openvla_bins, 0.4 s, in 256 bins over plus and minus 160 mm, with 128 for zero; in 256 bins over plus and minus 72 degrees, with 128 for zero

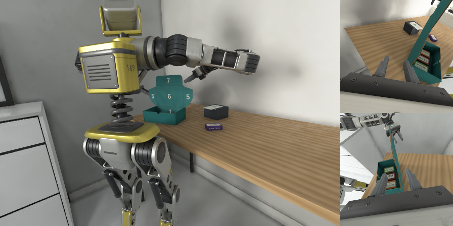R 116 -212 1047, -73 43 54, 48 -25 84, 50. L -163 -155 1268, 89 46 -2, -15 26 -95, 40. Base. Camera 326, -6 -97 -25

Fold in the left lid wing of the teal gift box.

128 128 128 128 128 128 115 143 129 126 128 128 128 93 128 128 128
